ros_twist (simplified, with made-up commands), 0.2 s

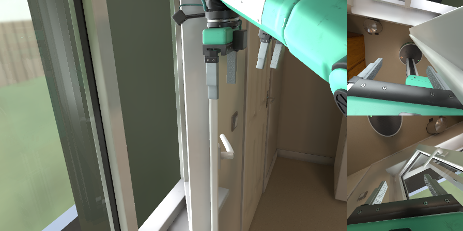R 415 -94 1594, 15 14 -98, 21 96 17, 94. L 451 220 1611, 0 0 -100, 0 -100 0, 110. Camera 265 778 1774, 46 -81 -36, -88 -47 -6

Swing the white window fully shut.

right_twist: {linear: {x: 0.020, y: 0.069, z: -0.088}, angular: {x: 0.38, y: -0.32, z: -0.53}}
right_gripper: {position: 0.089}
left_twist: {linear: {x: 0.000, y: -0.001, z: 0.000}, angular: {x: 0.00, y: 0.00, z: 0.00}}
left_gripper: {position: 0.110}
